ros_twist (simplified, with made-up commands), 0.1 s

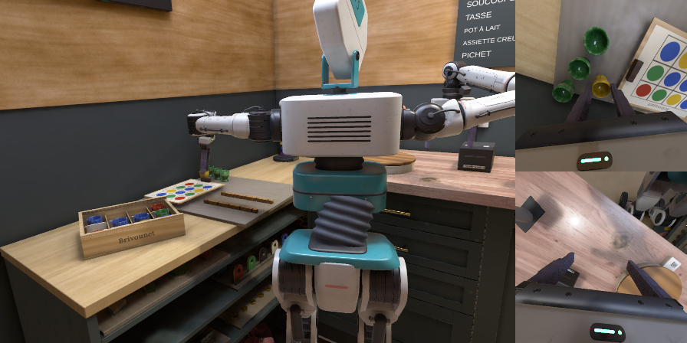R 337 -384 213, 0 0 -100, 0 100 0, 128. L 475 640 72, -3 18 -98, -99 -14 0, 46. Base. Camera -1007 -13 457, 94 24 -25, 24 -97 -5

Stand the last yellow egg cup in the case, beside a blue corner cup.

right_twist: {linear: {x: 0.000, y: 0.000, z: 0.000}, angular: {x: 0.00, y: 0.00, z: 0.00}}
right_gripper: {position: 0.128}
left_twist: {linear: {x: 0.000, y: 0.000, z: 0.105}, angular: {x: 0.00, y: 0.00, z: 0.00}}
left_gripper: {position: 0.036}
cmd_vel: {linear: {x: 0.000, y: 0.000}, angular: {z: 0.00}}
